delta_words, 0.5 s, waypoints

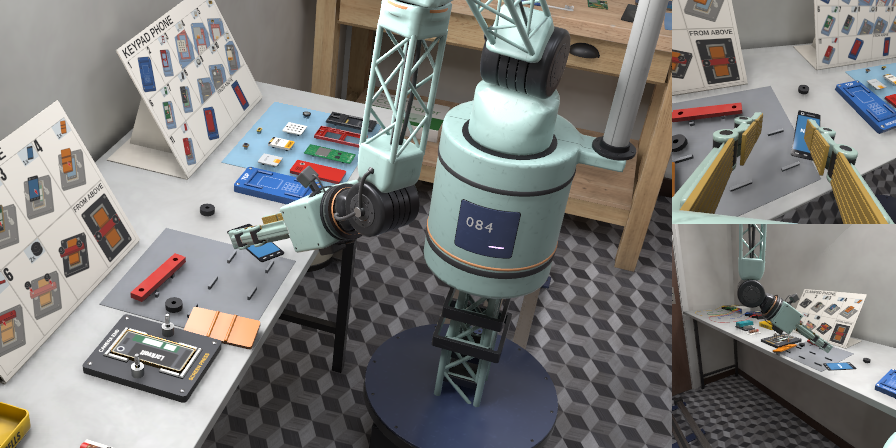R -75 965 1386, -59 58 57, 71 3 71, 68. Camera 1051, 4 56 83, 100 -7 0

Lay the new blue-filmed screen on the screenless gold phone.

R right 14 down 29 away 57 cw 6
